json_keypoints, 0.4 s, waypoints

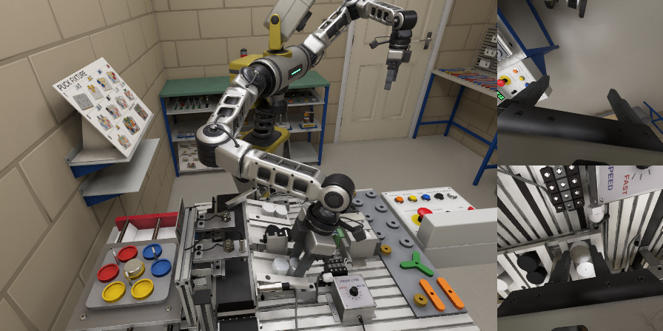R 368 -536 945, -26 -19 -95, 60 -80 -1, 37. L 396 244 1162, 0 0 -100, 0 100 0, 110. Base. Camera 520 -954 1485, -47 71 -53, 85 53 -4
{"right": {"points": [398.7, -513.6, 1058.8, 350.6, -513.3, 945.3, 384.4, -558.7, 944.9]}, "left": {"points": [396.4, 243.7, 1281.9, 396.4, 308.7, 1161.9, 396.5, 178.7, 1161.8]}, "base": [0.0, 0.0, 0.000]}

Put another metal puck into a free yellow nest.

{"right": {"points": [390.6, -519.8, 1171.9, 361.6, -511.5, 1053.3, 390.4, -550.6, 1053.4]}, "left": {"points": [396.3, 243.9, 1281.9, 396.4, 308.9, 1161.9, 396.4, 178.9, 1161.8]}}
